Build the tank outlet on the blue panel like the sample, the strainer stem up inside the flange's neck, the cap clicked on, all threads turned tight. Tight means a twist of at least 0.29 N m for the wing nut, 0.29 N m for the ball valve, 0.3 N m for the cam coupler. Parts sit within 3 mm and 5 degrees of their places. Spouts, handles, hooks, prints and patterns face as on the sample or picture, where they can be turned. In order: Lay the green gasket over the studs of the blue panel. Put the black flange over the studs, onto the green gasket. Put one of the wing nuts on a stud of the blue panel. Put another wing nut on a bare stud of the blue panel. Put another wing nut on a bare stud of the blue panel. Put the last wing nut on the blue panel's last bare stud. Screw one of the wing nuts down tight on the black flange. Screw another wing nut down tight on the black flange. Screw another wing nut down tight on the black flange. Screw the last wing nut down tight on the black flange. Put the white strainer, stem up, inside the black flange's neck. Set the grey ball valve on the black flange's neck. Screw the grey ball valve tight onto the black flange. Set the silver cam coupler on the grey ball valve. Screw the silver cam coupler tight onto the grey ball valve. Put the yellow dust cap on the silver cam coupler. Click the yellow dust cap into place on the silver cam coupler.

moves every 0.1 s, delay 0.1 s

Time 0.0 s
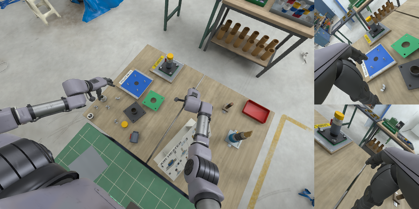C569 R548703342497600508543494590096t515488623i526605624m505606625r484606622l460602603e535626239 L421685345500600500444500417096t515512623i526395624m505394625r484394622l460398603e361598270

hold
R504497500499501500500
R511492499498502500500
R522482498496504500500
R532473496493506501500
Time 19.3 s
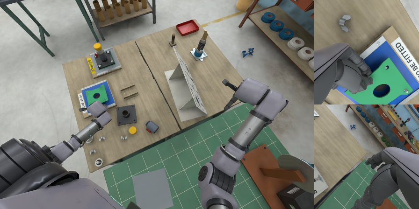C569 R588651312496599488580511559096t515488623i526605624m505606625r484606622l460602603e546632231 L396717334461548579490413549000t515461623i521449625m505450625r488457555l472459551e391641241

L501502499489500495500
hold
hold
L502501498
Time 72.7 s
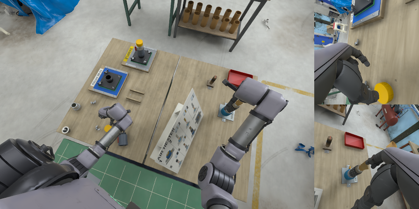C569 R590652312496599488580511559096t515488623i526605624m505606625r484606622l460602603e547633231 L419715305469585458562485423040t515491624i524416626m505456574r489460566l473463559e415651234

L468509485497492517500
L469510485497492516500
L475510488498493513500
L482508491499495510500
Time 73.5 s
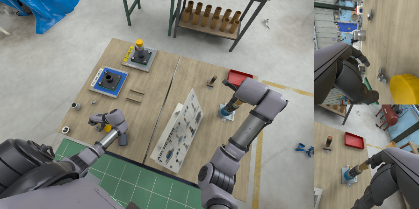C569 R590652312496599488580511559096t515488623i526605624m505606625r484606622l460602603e547633231 L400720296451569447576504435040t515491624i524416626m505456574r489460566l473463559e415651237

L500501500t500497500i500502500
L502505498t500493500i500505500
L503509495500499500500
L502513494i500505500
L500515494i500505500
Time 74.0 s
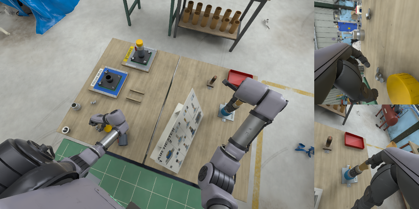C569 R590652312496599488580511559096t515488623i526605624m505606625r484606622l460602603e547633231 L400722295451569447576504435033t515486624i523420626m505456574r489460566l473463559e417651237

L499513496500500499500t500498500i500505500
L499509497t500497500i500505500
L498505500t500497500i500505500
L498502501t500497500i500505500
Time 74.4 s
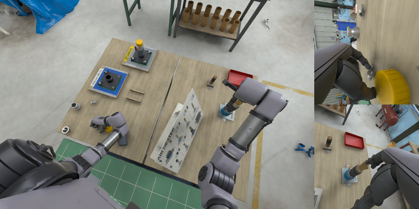C569 R590652312496599488580511559096t515488623i526605624m505606625r484606622l460602603e547633231 L400727293452569446576503435027t515483624i523426626m505456574r489460566l473463559e418652237

L498501502t500496500i500505500
L498501501i500505500
L498501501t500497500i500505500
L498501501t500497500i500505500
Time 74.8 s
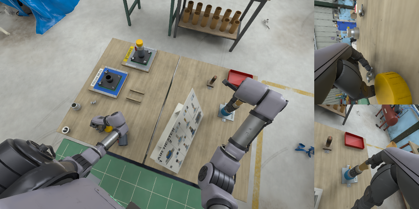C569 R590652312496599488580511559096t515488623i526605624m505606625r484606622l460602603e547633231 L399728294452569447576503435020t515479624i522431626m505456574r489460566l473463559e418652238

L498501501t500497500i500505500
Lt500496500i500505500
Li500505500
Lt500501500i500502499
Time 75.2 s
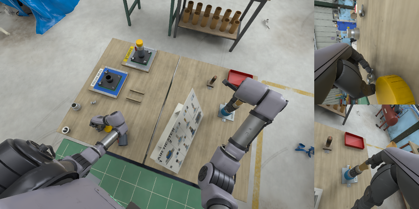C569 R590652312496599488580511559096t515488623i526605624m505606625r484606622l460602603e547633231 L398728295452569447576503435015t515476624i522436626m505456574r489460566l473463559e417652239

Lt500497499i499506498
Lt500494499i499508497m500500497r500500498l500499498
Li500506498r500500497l500500497
Lt501495500i500505499m500500497
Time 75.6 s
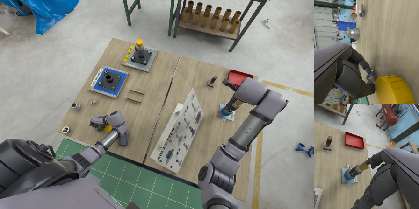C569 R590652312496599488580511559096t515488623i526605624m505606625r484606622l460602603e547633231 L398728294452569447576503435011t515474624i522440625m505456573r489460565l473462559e417652239

Lt501495499i500505499m500500497r500500497l500500498
Lt501498500i500502500m500500497r500500497l500500498
L500499500i500503500m500500497l500499498
L500494500r500499498
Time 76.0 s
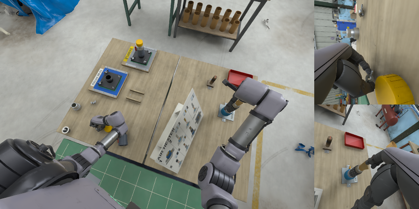C569 R590652312496599488580511559096t515488623i526605624m505606625r484606622l460602603e547633231 L399728294452569446576503435008t515472624i521442625m505456569r489460561l473462555e417652239

L500487500t500497500i499505499
L500474500500500502500t500496500
L500463500500500503500t500495499
L501458500501500504500t501494499i500504499
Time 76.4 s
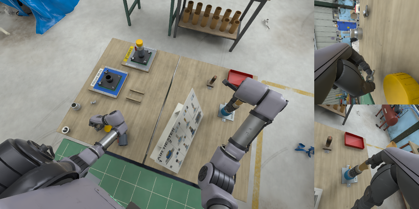C569 R590652312496599488580511559096t515488623i526605624m505606625r484606622l460602603e547633231 L399722294451569447576504435007t515472624i521443625m505456567r488459559l473461554e415651237

L500459499501500505500t501493498i500506498m500500499r500499499l500499499
L500469499501500505500t501493498i499508497m500499498
L500479500t501492498i499509497m500500497r500499498l500499498
L500490500t501491498i499510497m500500497r500499498l500499498
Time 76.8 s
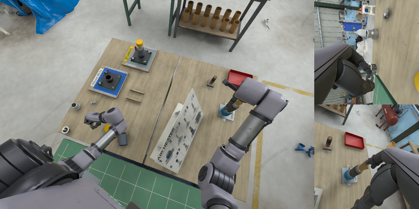C569 R590652312496599488580511559096t515488623i526605624m505606625r484606622l460602603e547633231 L399706294447567448576509435006t514471624i521443625m505456566r488458559l472461553e411650233

Lt502490497i499510496m500500498r500499498
L500500500
Lm500499499l500500499
hold
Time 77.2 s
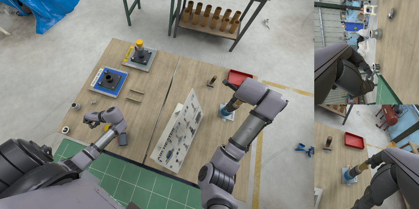C569 R590652312496599488580511559096t515488623i526605624m505606625r484606622l460602603e547633231 L399704294447567448576510435006t514471624i521444625m505456563r488457556l472460551e410649233

hold
B499503498
B496511494
B491523487
B486536480
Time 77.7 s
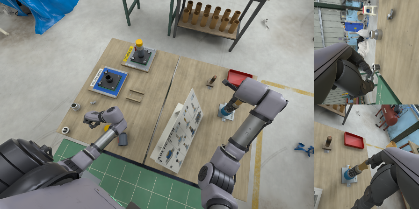C570 R590652312496599488580511559096t515488623i526605624m505606625r484606622l460602603e546633231 L399704295447567448575510435006t514471624i521444625m505455563r488457556l472460551e410649233

B482546474
Lt503493499i499506498r500500499 B479555469
Lt503496500i500503499m500500501r500500501l500500501 B477560466
Lm500501502r500501502l500501502 B476564464
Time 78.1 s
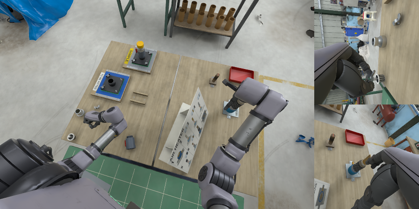C569 R589652313496599488581511558096t515488623i526605624m505606625r484606622l460602603e545632233 L398704298446567449575510434006t514471624i521444625m505455563r488457556l472460551e409649236

Lm500501503 B477562465
Li500505499r500501502l500501502 B478560466
B480553469
B483546473
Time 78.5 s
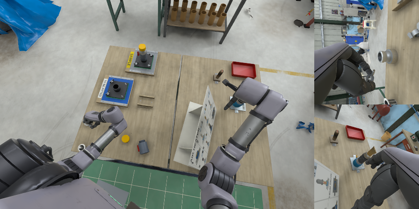C569 R590652310495599488581511558096t515488623i526605624m505606625r484606622l460602603e546632230 L398703295446566449575510434007t516471624i521443625m505456565r488458558l473461553e410649234

B486537479
B490525486
B495512493
hold
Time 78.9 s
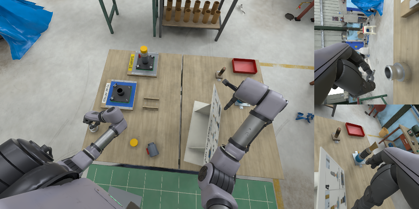C569 R589652314496599488581511558096t515488623i526605624m505606625r484606622l460602603e546632234 L398703299446567448575510435007t516471624i521443626m505456566r488458559l473461554e409649237

hold
hold
hold
hold
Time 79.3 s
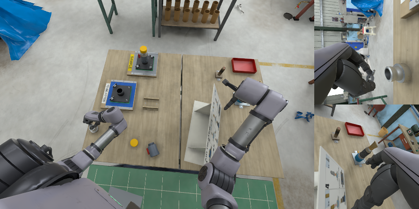C569 R590652314496599488580511559096t515488623i526605624m505606625r484606622l460602603e547632234 L399704298446567448575510435007t516471624i521443626m505456566r488458559l473461554e410649237

hold
L503501503503500497500t500496499m500500501
L507501507506501494500
L511502512510501491500
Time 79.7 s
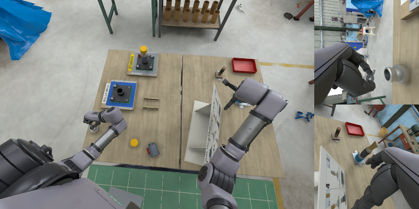C569 R590652314496599488580511559096t515488623i526605624m505606625r484606622l460602603e547632234 L400704299448569450575510435007t515471624i521443626m505456566r488458559l473461554e410649237

L514503515513501489500
L516503517515501487500
L516503516514501487500
L516503516514501487500
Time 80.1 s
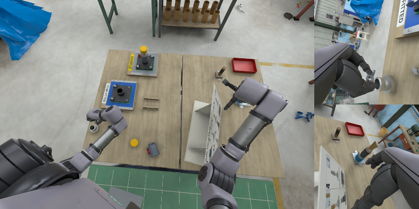C569 R590652314496599488580511559096t515488623i526605624m505606625r484606622l460602603e547632234 L406706306460584465576509436007t515472624i521443626m505456567r488458559l473461554e409649235

L515503516514501487500
L515504516514501487500
L515504516514501487500
L516503516514501486500
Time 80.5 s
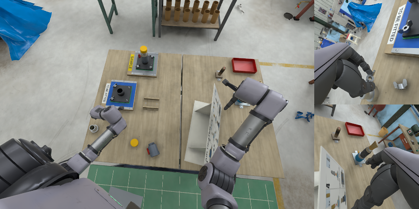C569 R590652314496599488580511559096t515488623i526605624m505606625r484606622l460602603e547632234 L413708313476595483577508436007t515472624i521443626m505456567r488458559l473461554e408648234

L515503516514501486500t501494499i500505498
L514503516514501486500
L515503516514501487500t501493498i500506497m500500499
L515503516514501486500t501492498i499507497r500500499l500499499
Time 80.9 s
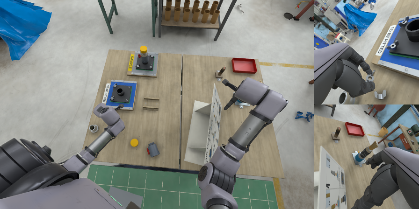C569 R590652314496599488580511559096t515488623i526605624m505606625r484606622l460602603e547632234 L420709320495600502577505437007t515471624i521443625m505456567r488458559l473461554e405647232

L515503516513501486500t501491498i499508497m500500498r500499498l500499498
L515503516513501486500t502491498i499509497m500499498
L515503517513501486500t502490497i499510496m500499498r500499498
L515504517512501485500
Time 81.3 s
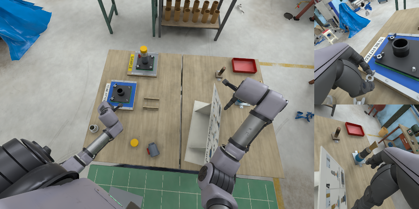C569 R590652314496599488580511559096t515488623i526605624m505606625r484606622l460602603e547632234 L427710328514597520577502437006t514471624i521444625m505455564r488457557l472460552e403646231

L515504518512501485500t503489497i499512496m500500499l500500499
L516504519512501485500i499511496
L517505519512502485500
L517506520511502484500
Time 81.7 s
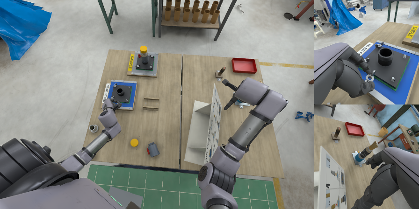C569 R590652314496599488580511559096t515488623i526605624m505606625r484606622l460602603e547632234 L434712336534587536576497435006t514471624i521444625m505455563r488457556l472460551e403646232

L518508521510502484500
L516508519507502486500
L513507514505502490500
L507504508502501495500
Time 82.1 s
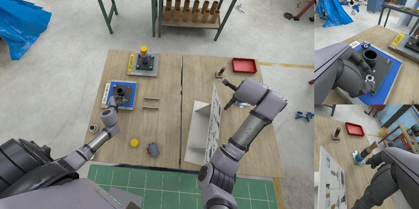C569 R590652314496599488580511559096t515488623i526605624m505606625r484606622l460602603e546632234 L442714344552573544573489432006t514471624i521444625m505455563r488457556l472460551e404647237

L502502502t502490498i499510496
Lt502494499i499506498
L499500500500500500500t502495499i499505498m500500501r500501501l500500501
Lm500501502r500501502l500500502
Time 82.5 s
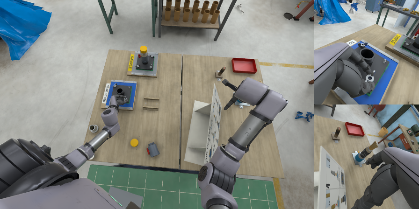C569 R590652314496599488580511559096t515488623i526605624m505606625r484606622l460602603e547632234 L443715345554571545572488432007t514471624i521444625m505455563r488457556l472460551e405648239

L500500500m500501503l500501502
Lr500500502l500501502
L501501501500500504500
L501502502501500507500
